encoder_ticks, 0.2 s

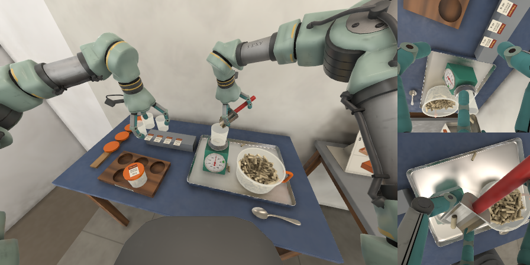R joints 126 10 -129 77 -98 91 -5, 617 -141 1064, 27 -31 -91, -84 -53 -7, 88, tips 0 -11 147, 67 40 145, -53 42 145. L joints 108 40 -87 102 -118 114 62, 514 181 1068, 16 -7 -98, 80 60 8, 96, tips 0 56 146, 48 -28 146, -49 -28 146. Torso joints 325. Base. Head 0 40. Camera 112 2 1369, 76 0 -65, 0 -100 0
3477,2158,575,2921,931,3086,1997,88,0,-11,147,67,40,145,-53,42,145,3275,2501,1056,3206,708,3345,2755,96,0,56,146,48,-28,146,-49,-28,146,325,0,0,2048,2048,2504

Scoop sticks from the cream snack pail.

3487,2100,561,2935,849,3145,2023,74,0,12,133,66,31,146,-48,21,147,3275,2501,1056,3206,709,3346,2754,97,0,57,146,48,-28,146,-49,-28,146,325,0,0,2048,2049,2504
